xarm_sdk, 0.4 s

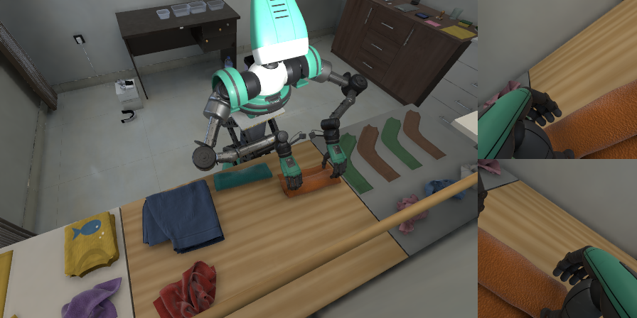R 433 -87 864, 15 6 -99, 98 -17 14, 50, tips 15 14 124, 21 79 126, 4 79 125, -13 80 121, -28 82 109. L 474 90 865, 13 -12 -98, -97 17 -15, 50, tips 15 -14 124, 21 -79 125, 4 -79 125, -12 -80 122, -27 -82 109. Base. Camera 767 -583 1738, -52 31 -80, 51 86 1
right.set_servo_cartesian([432.5, -86.6, 864.3, 171.8, -5.0, 80.8])
right.set_gripper_position(441)
right.move_thumb(15.4, 14.3, 124.5)
right.move_index(20.8, 79.2, 125.6)
right.move_middle(3.8, 79.0, 125.0)
right.move_ring(-13.0, 80.2, 121.2)
right.move_little(-27.5, 82.0, 109.1)
left.set_servo_cartesian([474.3, 90.2, 864.5, -171.4, -5.4, -100.5])
left.set_gripper_position(444)
left.move_thumb(15.1, -14.1, 124.2)
left.move_index(21.0, -79.5, 125.2)
left.move_middle(3.9, -79.1, 125.0)
left.move_ring(-12.4, -80.0, 121.8)
left.move_little(-27.3, -82.0, 109.4)
base.move(0.0, 0.0, 0.0)

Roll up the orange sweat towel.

right.set_servo_cartesian([452.9, -90.4, 858.8, 188.7, -5.1, 79.3])
right.move_thumb(15.3, 14.3, 124.4)
right.move_index(20.4, 79.9, 124.9)
right.move_middle(3.8, 79.5, 125.4)
right.move_little(-27.3, 81.9, 108.9)
left.set_servo_cartesian([495.2, 85.7, 858.7, -188.2, -5.2, -99.0])
left.set_gripper_position(447)
left.move_thumb(15.2, -13.7, 124.3)
left.move_index(20.7, -79.7, 125.1)
left.move_middle(3.8, -79.4, 124.9)
left.move_ring(-12.2, -79.8, 121.8)
left.move_little(-27.3, -82.1, 109.4)
